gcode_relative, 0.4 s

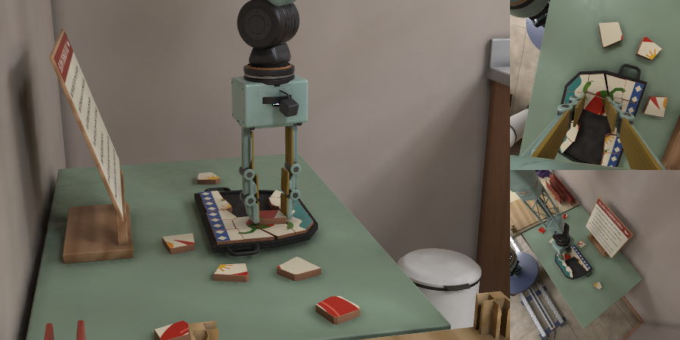R 590 117 54, 0 0 -100, 53 85 0, 51. Base. Camera -219 1145 539, 61 -74 -30, -77 -63 -1

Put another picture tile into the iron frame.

G91 G1 X0.2 Y2.0 Z-4.4 A0.0 B0.0 C0.0 S47.1
